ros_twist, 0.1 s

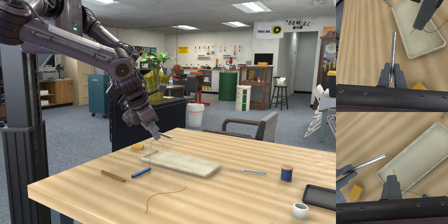R 467 -278 86, 40 27 -88, 35 -93 -12, 0. L 458 -169 77, 69 -23 -68, -68 -53 -51, 9. Camera 486 -1172 334, 2 98 -18, 100 -2 1

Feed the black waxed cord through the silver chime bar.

right_twist: {linear: {x: -0.015, y: 0.022, z: -0.003}, angular: {x: 0.04, y: -0.01, z: -0.07}}
right_gripper: {position: 0.003}
left_twist: {linear: {x: 0.001, y: -0.008, z: 0.001}, angular: {x: 0.00, y: 0.00, z: -0.06}}
left_gripper: {position: 0.000}
